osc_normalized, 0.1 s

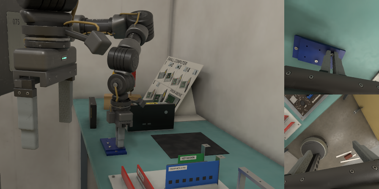R 425 -469 259, 0 0 -100, 0 -100 0, 110. L 425 53 29, 0 0 -100, 52 -85 0, 8. Base. Camera 622 -879 411, -13 97 -21, 99 15 4

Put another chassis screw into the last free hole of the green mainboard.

[0.000, 0.000, 0.000, 0.000, 0.000, 0.000, -1.00, 0.005, 0.018, 0.066, 0.000, 0.000, 0.000, 0.99, 0.000, 0.000, 0.000]
